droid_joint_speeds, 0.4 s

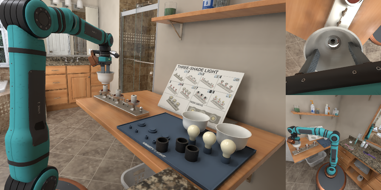R joints -60 1 97 0 82 -95, 364 531 971, 0 -1 -100, -41 -91 0, 73. Base. Camera 299 -630 1156, 26 93 -26, 96 -26 5

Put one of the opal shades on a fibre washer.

[0.00, 0.00, 0.00, 0.00, 0.00, 0.00, 0.29, 0.000, 0.000, 0.000]
